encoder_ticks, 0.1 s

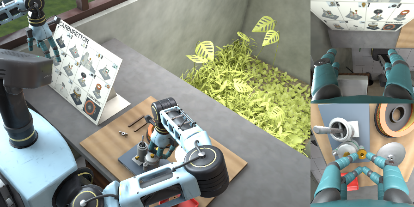R joints 113 38 -117 110 100 -71 71, 449 -128 103, 6 0 -100, 100 -7 6, 15, tips 18 -16 130, 19 15 131, -19 6 128, -19 -6 128. L joints 11 106 9 106 -69 104 -72, 370 431 275, 0 0 -100, 0 -100 0, 112, tips 19 66 131, 19 -66 131, -19 -66 131, -19 66 131. Torso joints 640. Base. Camera -143 -593 1054, 55 48 -69, 69 -73 4
3335,2476,716,3297,3187,1239,2856,15,18,-16,130,19,15,131,-19,6,128,-19,-6,128,2172,3256,2146,3253,1268,3230,1232,112,19,66,131,19,-66,131,-19,-66,131,-19,66,131,640,0,0,2048

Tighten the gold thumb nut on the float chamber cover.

3352,2458,702,3305,3197,1239,3117,2,18,-15,130,19,14,131,-19,5,128,-19,-5,128,2166,3260,2151,3250,1270,3229,1230,112,19,66,131,19,-66,131,-19,-66,131,-19,66,131,639,0,0,2048
